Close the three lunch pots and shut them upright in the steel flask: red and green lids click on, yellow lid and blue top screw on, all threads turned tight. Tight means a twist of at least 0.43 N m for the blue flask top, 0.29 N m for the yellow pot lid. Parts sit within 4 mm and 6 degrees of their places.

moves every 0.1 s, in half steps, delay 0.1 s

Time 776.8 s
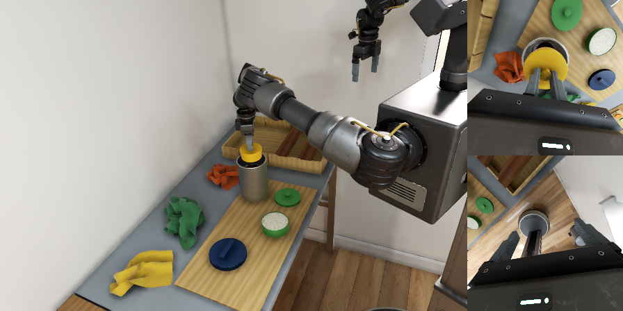C532 R613632582500600500579500562110e673553569 L495677543500600500493500400021e505593484

L498572498
L500568498
L502560500
L502550500
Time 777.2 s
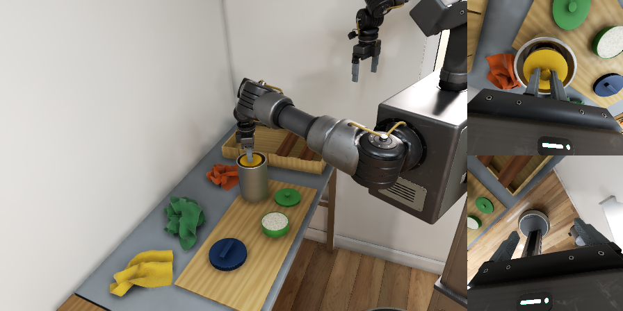C532 R613632582500600500579500562110e673553569 L494691543500600500494500400021e505602485

L502542500
L500538498
L500536498
L500532500
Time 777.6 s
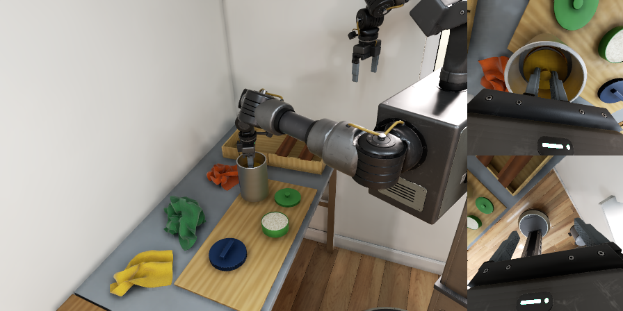C532 R613632582500600500579500562110e673553569 L494701543500600500493500400021e505609486

L500526500
L500516498
L500506500
L500500500
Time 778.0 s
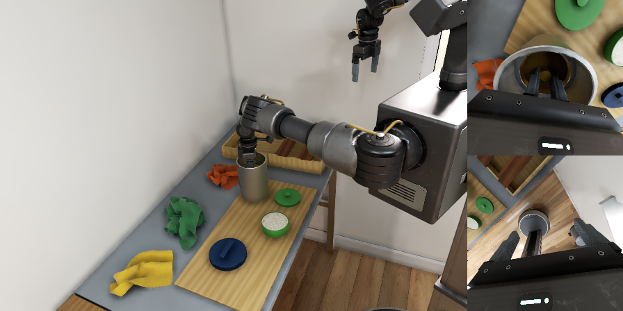C532 R613632582500600500579500562110e673553569 L494707543500600500493500400021e506613487

hold
hold
L500500500500500500510
L500500500500500500508
hold
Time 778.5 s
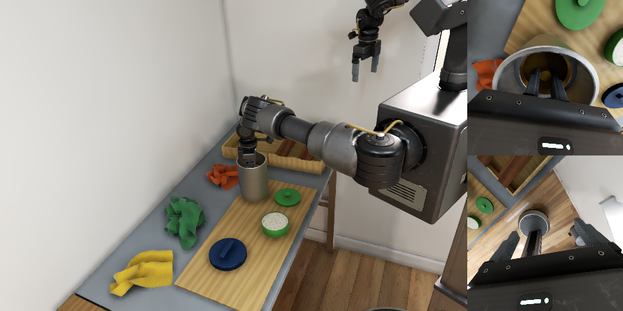C532 R613632582500600500579500562110e673553569 L494707543500600500494500400021e506613487

hold
hold
hold
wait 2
L500484498
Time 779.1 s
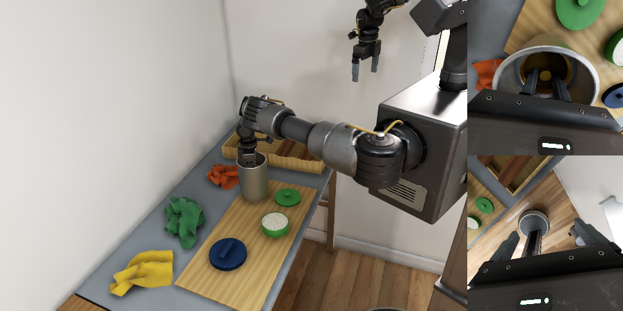C532 R613632582500600500579500562110e673553569 L494707543500600500494500400029e507613487

L500468498500500500516
L500444500
L502426498500498500500
L510412498500494500500
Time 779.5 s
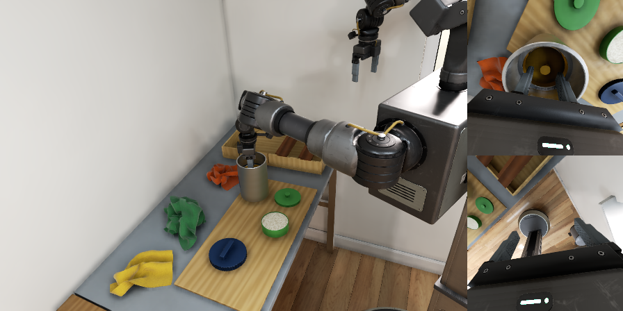C532 R613632582500600500579500562110e673553569 L494699543500600500494500400045e505609486

L520412495500490500500
L538426491500490500500e491442484
L553444482500490500500e491442482
L575468471500490500500e489454480
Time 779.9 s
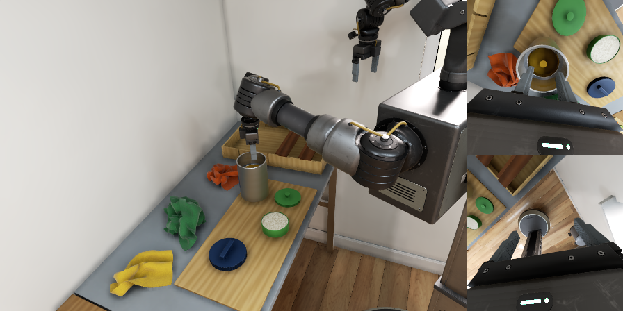C532 R613632582500600500579500562110e673553569 L500683542500600501500501400045e503597483

L589490463498488498500e487478482
L594518458498488498500e490502490
L588542459500488498500e492524498
L575568463500488498500e494546504
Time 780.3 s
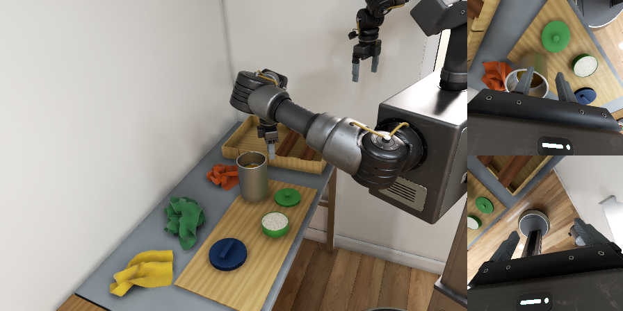C532 R613632582500600500579500562110e673553569 L517683535499600500508500400045e501592480

L557584472500486498500e500562512
L537594483500486500500
L522598489500488500500
L510594496500490500500
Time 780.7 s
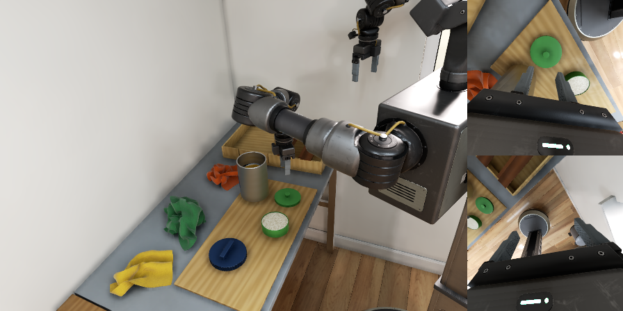C532 R613632582500600500579500562110e673553569 L528700530500600500517500401045e500603482

L502578498500492500500
L500560500500494500500
L498544500500494500500
L498526500
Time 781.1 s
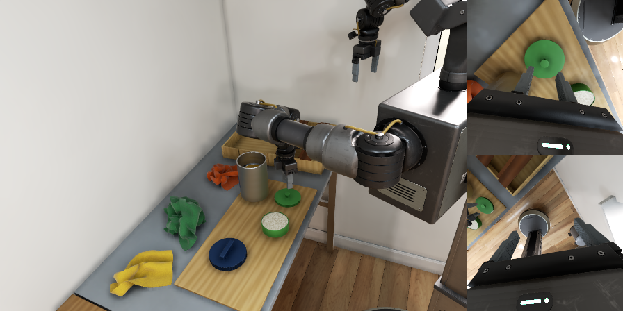C532 R613632582500600500579500562110e673553569 L528715530500600500522500403045e502615483

L500512500
L500504500
hold
hold
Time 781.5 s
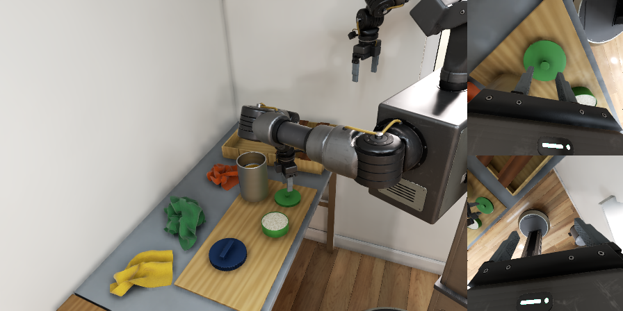C532 R613632582500600500579500562110e673553569 L528718530500600500524500403045e503618484

hold
L500512500500500500492
L500524502
L500540500
L500546500
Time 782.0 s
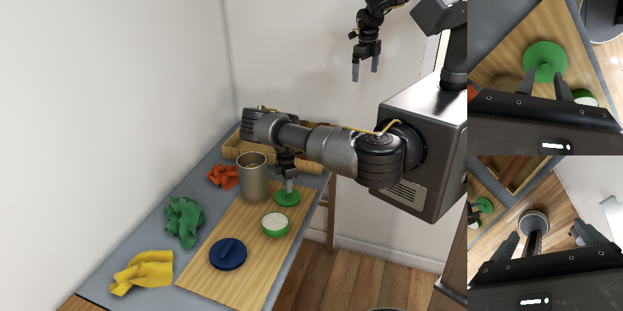C532 R613632582500600500579500562110e673553569 L528721530500600500524500403037e503620484

L500544500
L500534500
L498520500502500500500
L500510500
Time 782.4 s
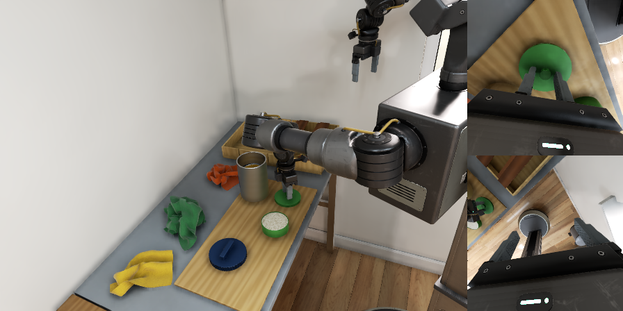C532 R613632582500600500579500562110e673553569 L528729530500600500523500403037e505626484

L500504500
hold
L500500500
L500498500500500500464
hold
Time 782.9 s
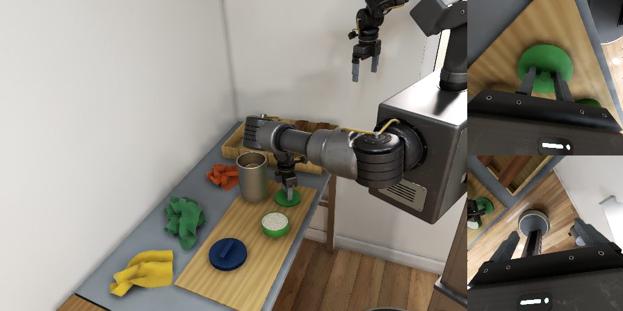C532 R613632582500600500579500562110e673553569 L528730530500600500523500403037e505627484

hold
hold
hold
hold
L500488500
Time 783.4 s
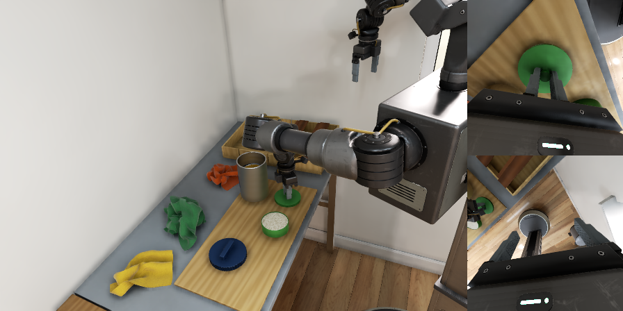C532 R613632582500600500579500562110e673553569 L528730530500600500523500403020e505627484

L498474496500498500500
L495456486500496500500
L491446470500492500500
L484440449500490500500
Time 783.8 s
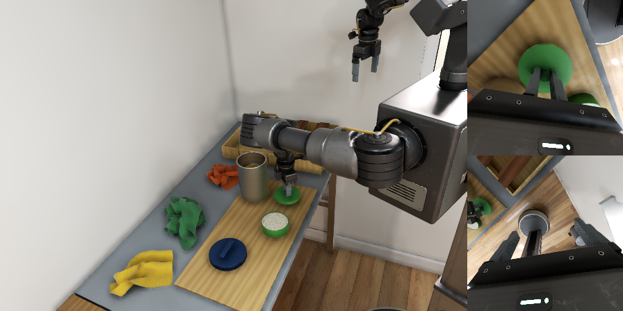C532 R613632582500600500579500562110e673553569 L528724528500600501525501403020e503624483

L477442429498488498500
L473454417498488498500
L471468413498486500500
L473478417500488500500
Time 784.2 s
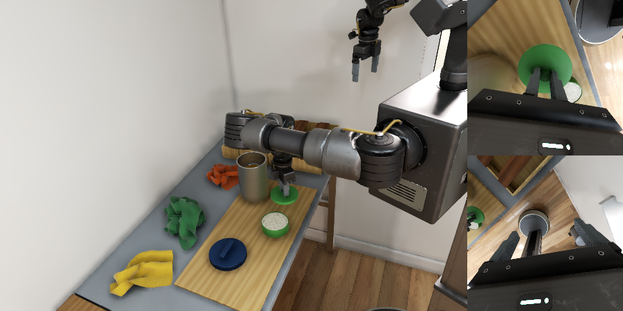C532 R613632582500600500579500562110e673553569 L523713514500600500533500406020e492617473

L477486427500490500500
L480490439498492500500
L482492449498492500500
L486492460
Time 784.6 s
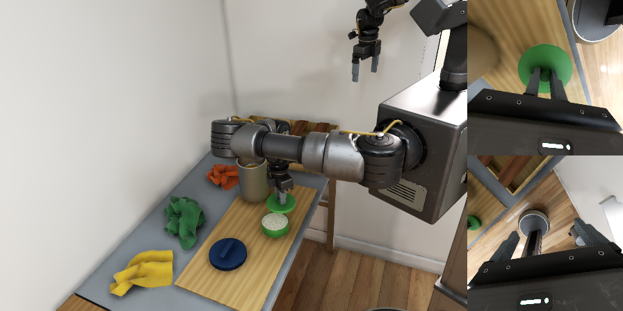C532 R613632582500600500579500562110e673553569 L519710500500600500540500408020e483614460

L491494470500496500500
L495496482
L496500490
L498500496
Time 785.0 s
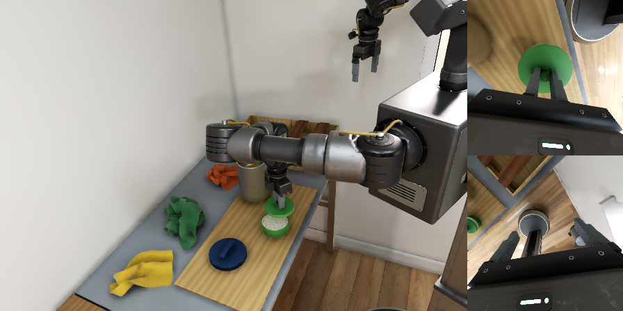C532 R613632582500600500579500562110e673553569 L517709495500600500542500409020e480614454

hold
hold
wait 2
L494506494
L486516489e493504486
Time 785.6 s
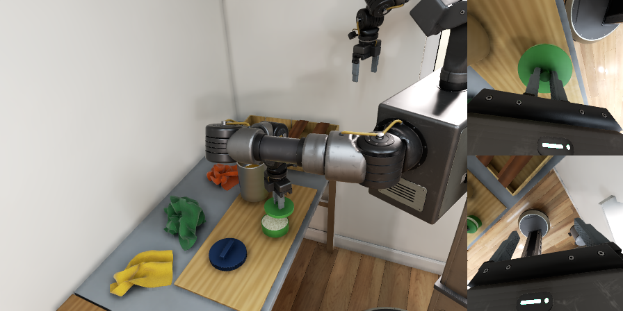C532 R613632582500600500579500562110e673553569 L516709494500600500542500409020e480614454

L477530481e489512476
L475538481
L483540485
L492534494
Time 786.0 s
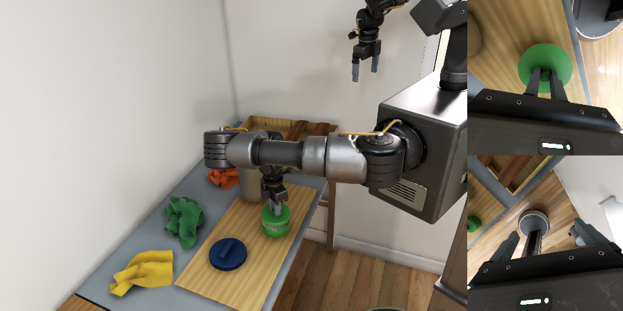C532 R613632582500600500579500562110e673553569 L512716491500600500542500409020e478616450

L498528498
L500522500
L502514500
L500508500
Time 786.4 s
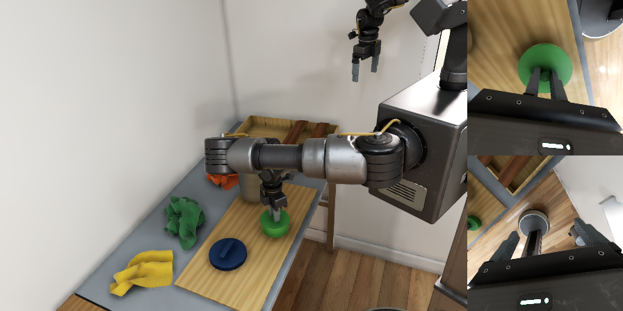C532 R613632582500600500579500562110e673553569 L512721490500600500542500409020e479621450

hold
hold
hold
hold
L502506500
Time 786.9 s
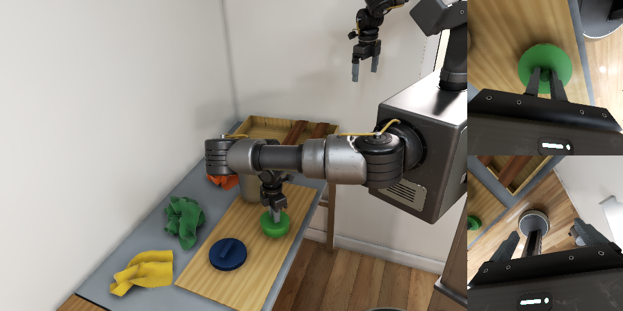C532 R613632582500600500579500562110e673553569 L512722490500600500542500409020e479622450

L500514500
L500520500
L500522500
L500530500
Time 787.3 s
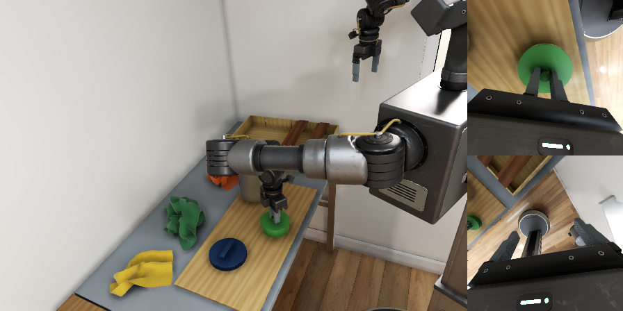C532 R614632582500600500579500562110e673553569 L512723490499600500542500409020e479622450

L500534500
L500534500
hold
hold
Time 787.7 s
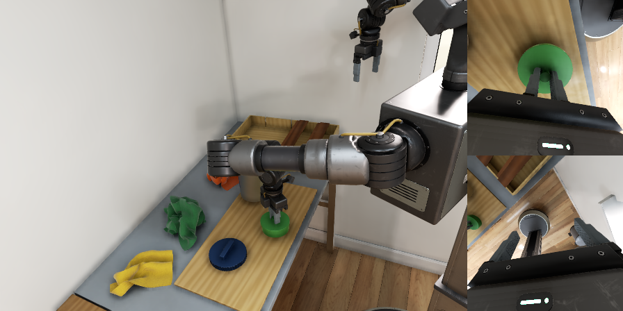C532 R614632582500600500579500562110e673553569 L512723490499600500542501409021e479623450

L500520500
L500504500
L500478502500498498500
L500446504500494498500e494456498
L499412514500490500500
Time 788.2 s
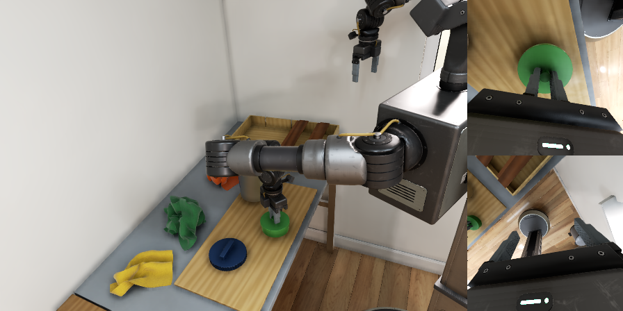C532 R613632582500600500579500562110e674553569 L512722491500600500543500410021e479622450

L497396522500488500500
L495390532500486500500
L494392540500486500500e509414514
L492396546500486500500e519406523
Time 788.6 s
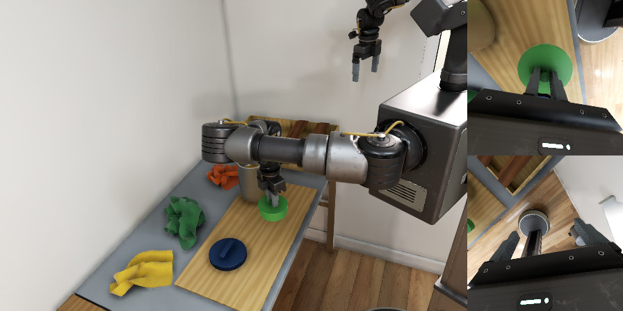C532 R613632582500600500579500562110e673553569 L511703495500600500550500413021e478609450

L492400552500486500500e527400527
L492406558500486500500e533410531
L491412568500486500500e535426533
L485428581500486500500
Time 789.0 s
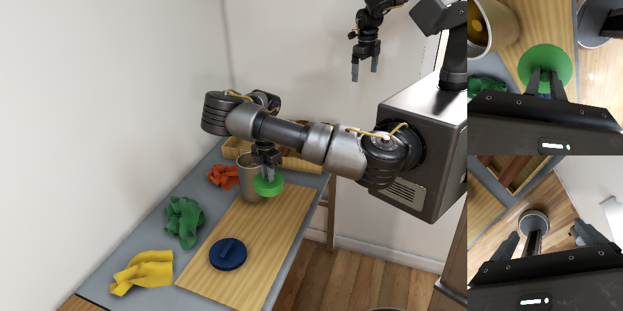C532 R613632582500600500579500562110e673553569 L509684505500600500558500419021e483590455

L479448591500486500500
L474468599500486500500
L472482599500486502500
L474494593502486502500
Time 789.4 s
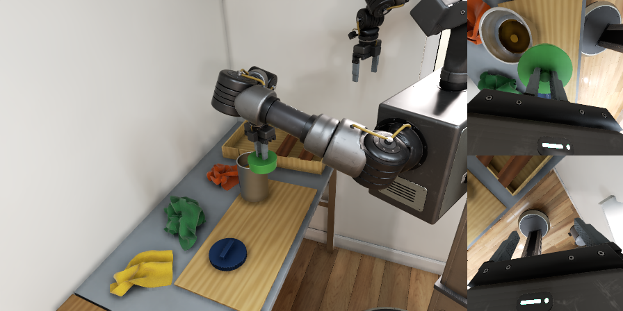C532 R613632582500600500579500562110e673553569 L505672522501600500566499425021e491584466

L477500581502488502500
L479504567502490502500
L480506555500492502500
L484508541
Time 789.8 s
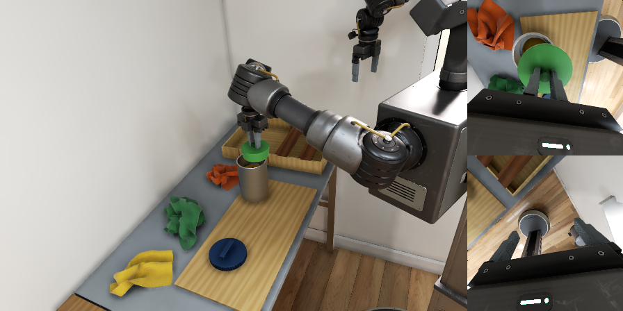C532 R613632582500600500579500562110e673553569 L500672540501600500572500431021e502587479

L487506533500496500500
L493502520
L496500508
hold
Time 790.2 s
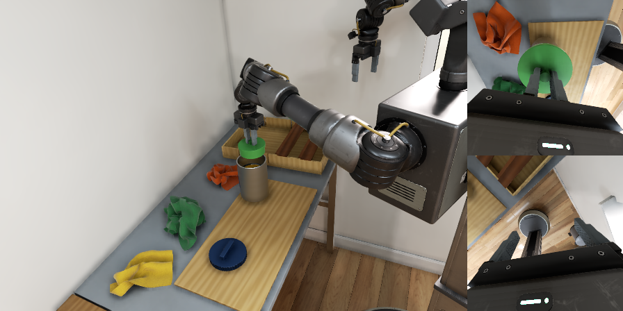C532 R613632583500600500579500562110e673553569 L497673547501600500574499433021e509591487

L500498498
hold
hold
hold
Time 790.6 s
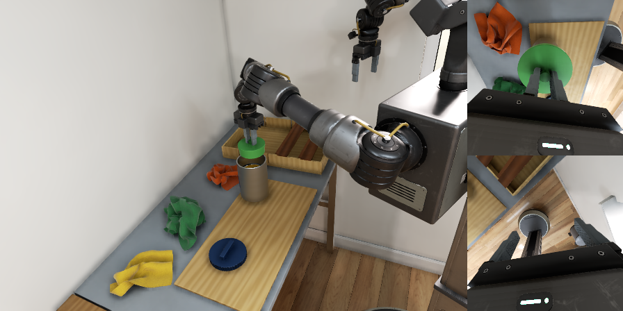C532 R613632582500600500579500562110e673553569 L497673547500600500574500433021e510591487

L498504494
L493512486
L491524480
L491532480
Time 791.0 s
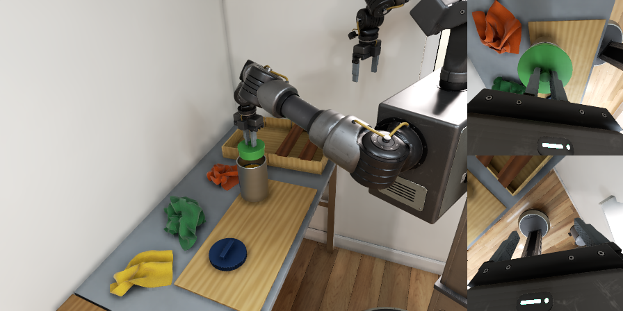C532 R613632582500600500579500562110e673553569 L496675545500600500574500433021e508591486

L493540486
L498544494
L500542500e498520502
L502538500
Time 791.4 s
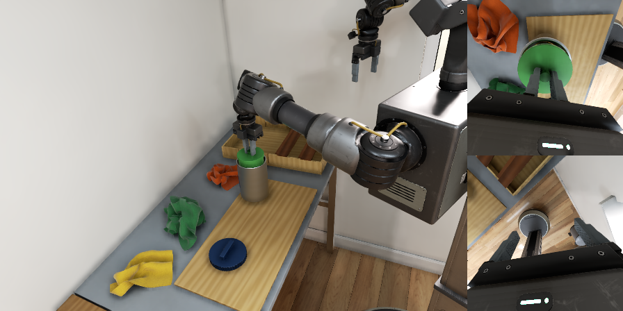C532 R613632582500600500579500562110e673553569 L495684543501600500574500433021e505596484

L502534500
L500532500
L500528500
L500522500
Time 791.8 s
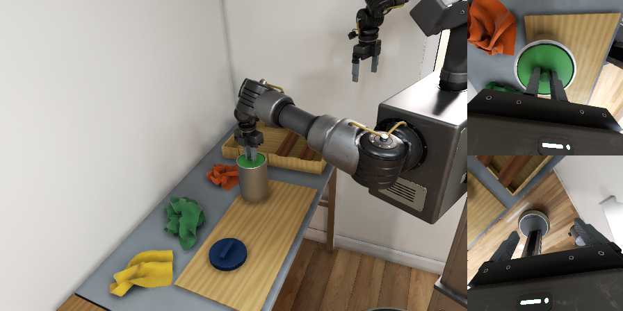C532 R613632582500600500579500562110e673553569 L495691543500600500574500433021e505600485

L502514500
hold
hold
L500500498500500500500
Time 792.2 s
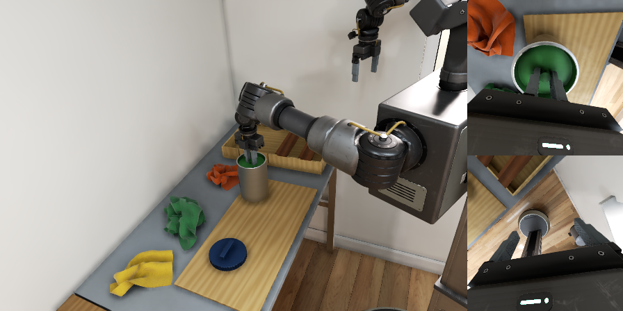C532 R613632582500600500579500562110e673553569 L495694543500600500574500433021e505602486

hold
hold
L500500500500500500510
L500500500500500500508
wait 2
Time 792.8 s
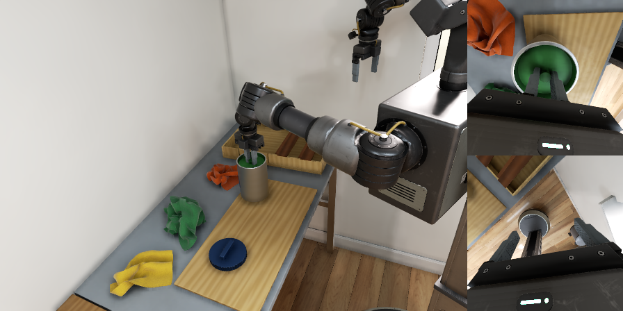C532 R613632582500600500579500562110e673553569 L495694543500600500574500433028e505602486

L500502500
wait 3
L500488500
L500472498500500500516
L496458490500498500500
L493452474500496500500
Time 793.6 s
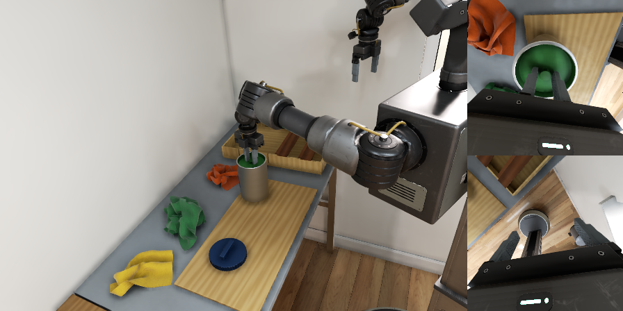C532 R613632582500600500579500562110e673553569 L495691543500600500574500433032e505601485

L484454449500494500500
L475460423500492500500
L466480401500490500500
L464498393500490500500e428482403
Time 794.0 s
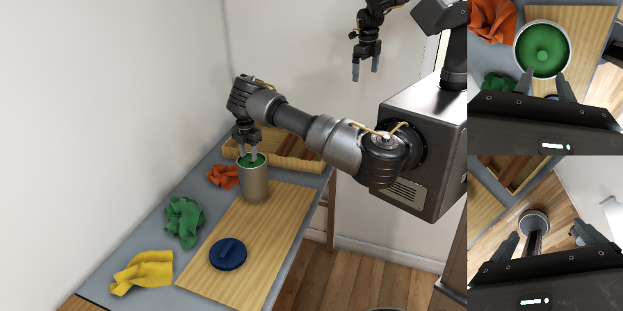C532 R613632583500600500579500562110e673553569 L493683534500600500577500436045e496594476

L464522393500490498500
L464536397500490498500
L466548399500488500500
L466550401498490500500
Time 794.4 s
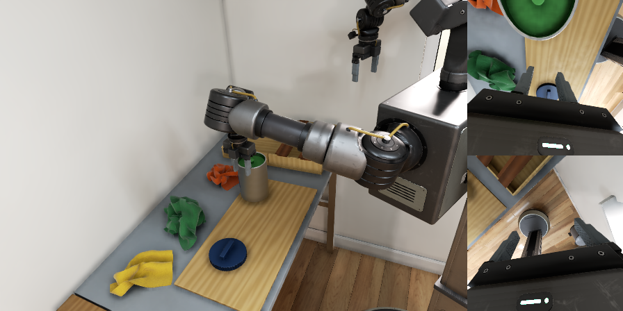C532 R613632582500600500579500562110e673553569 L485685513500600501581500442045e483593456

L466552401498490500500
L464550399500490500500
L464550397500490500500e473524411
L464550399500490498500e479522415
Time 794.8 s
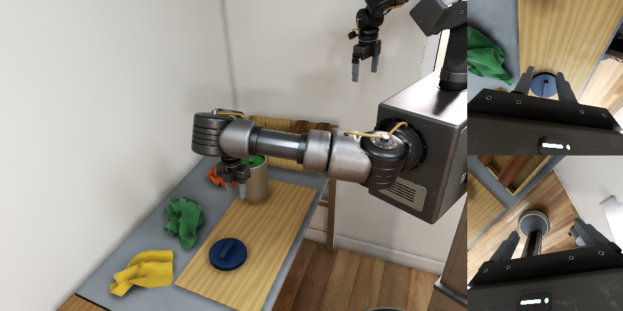C532 R613632582500600500579500562110e673553569 L479696493500600500585501448045e475600438

L466548405500490500500
L469548411500490500500
L475546423500492500500
L478540439500492500500e496538442
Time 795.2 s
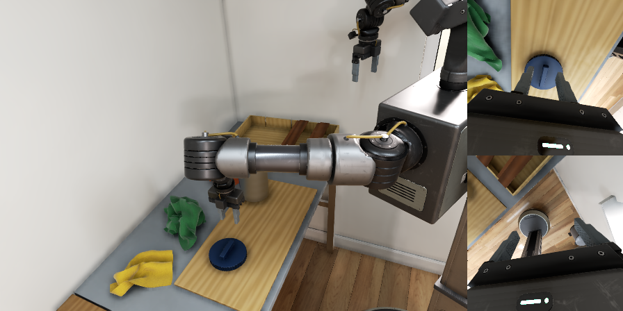C532 R613632582500600500579500562110e673553569 L472706473500600500589500454045e471605421

L484534455e498532458
L489526466500496500500e497524470
L493516482
L498508492
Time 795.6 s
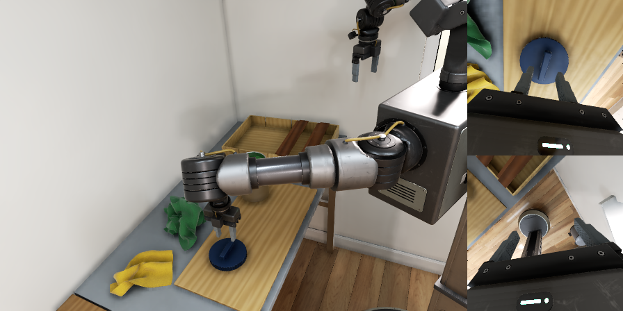C532 R613632582500600500579500562110e673553569 L468713463500600500590500457045e471611412

hold
L500500498
hold
L500500500
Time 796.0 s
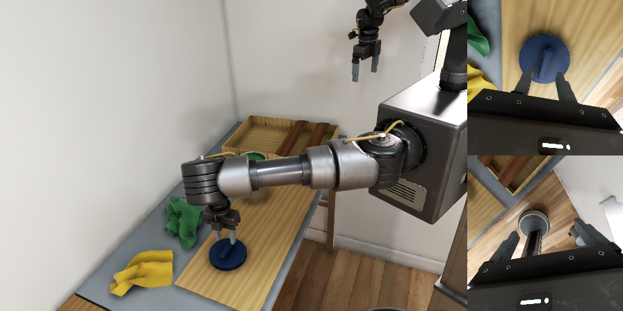C532 R613632582500600500579500562110e673553569 L468714462500600500591500458045e471611410

hold
hold
hold
L500508500498502500489
L498520500498504500500
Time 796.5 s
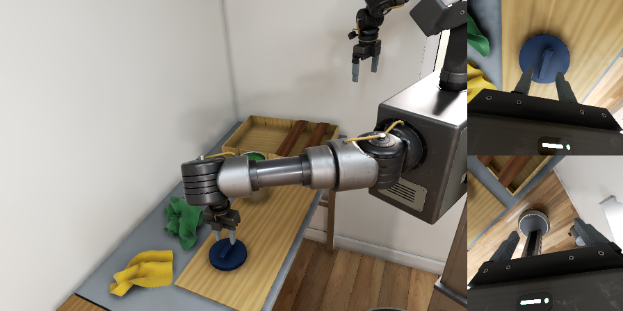C532 R613632582500600500579500562110e673553569 L468714462500600500591500458045e471611410

L498534500500504500500
L498542500500504500500
L500542500500504500500
L500540500
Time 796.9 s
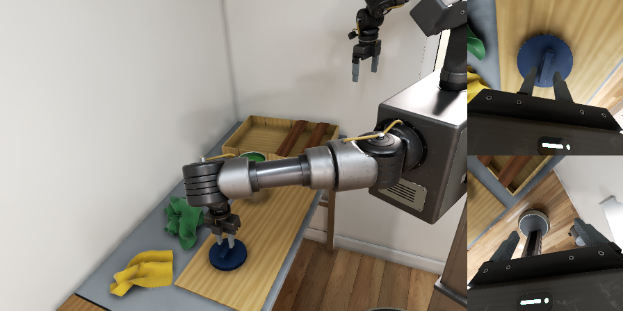C532 R613632582500600500579500562110e673553569 L468720462500600500590500456034e471615413

L500532498
L500524498
L500514500
hold
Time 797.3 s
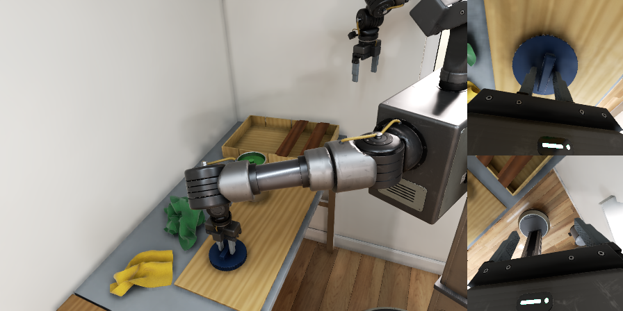C532 R613632582500600500579500562110e673553569 L468727462500600500589500454034e471619414

hold
hold
L500500500500500500467
hold
hold
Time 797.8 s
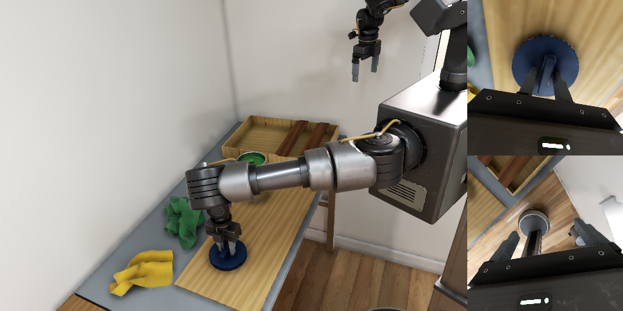C532 R613632582500600500579500562110e673553569 L468728462500600500589500454030e471619415

hold
hold
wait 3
L502486500500498500500
L502468502
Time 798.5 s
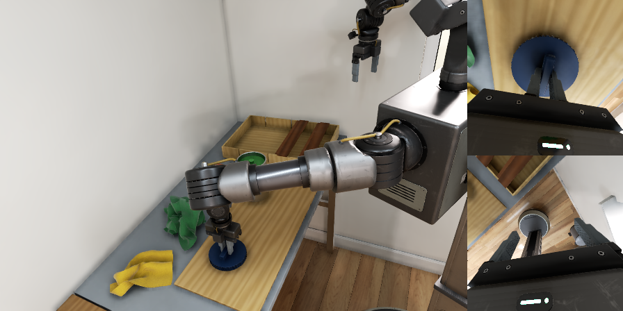C532 R613632582500600500579500562110e673553569 L468728462500600500589500455017e471619415

L505446514500494500500
L507432530500490500500e498462510
L514422550500486500500e499454530
L519416565500484500500
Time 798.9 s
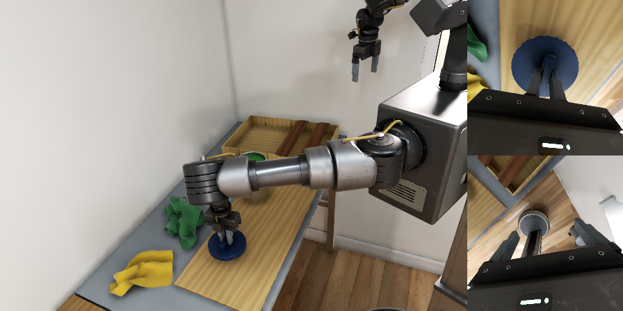C532 R613632582500600500579500562110e673553569 L469717466500600500591500459017e471614414

L521416577500482500500
L521418583500482500500
L521424585498482500500
L523426585498482500500
